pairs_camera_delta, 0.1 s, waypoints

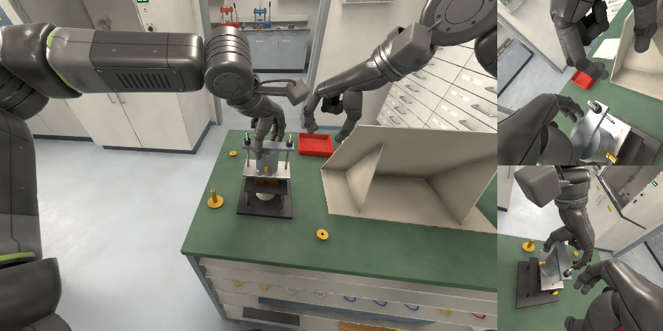R 160 -71 382, 3 75 66, -71 -45 54, 41, tips 15 19 124, 24 75 125, 7 75 125, -10 40 66, -22 39 59. L 47 -48 450, 3 76 65, -56 55 -62, 69, tips 15 -5 124, 24 -89 125, 6 -89 126, -10 -40 66, -21 -39 60. Base. Head 18 37. Camera 463, -2 -75 -66

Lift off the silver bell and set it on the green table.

R: position x=+0 y=+0 z=-1 rotation rx=-0.1 ry=-0.6 rz=-0.3 grip=-1 thumb thumb_x=+0 thumb_y=+0 thumb_z=+0 index index_x=+0 index_y=-1 index_z=+0 middle middle_x=+0 middle_y=+0 middle_z=+0 ring ring_x=+0 ring_y=+0 ring_z=+0 little little_x=+0 little_y=+0 little_z=+0 | L: position x=+0 y=+12 z=+9 rotation rx=+0.6 ry=-0.3 rz=+0.3 grip=-1 thumb thumb_x=+0 thumb_y=+1 thumb_z=+0 index index_x=+0 index_y=+0 index_z=+0 middle middle_x=+0 middle_y=+0 middle_z=+0 ring ring_x=+0 ring_y=+0 ring_z=+0 little little_x=+0 little_y=+0 little_z=+0 | base forward=+0 left=+0 turn_left=+0.0 | head pan=-0.3 tilt=-0.3
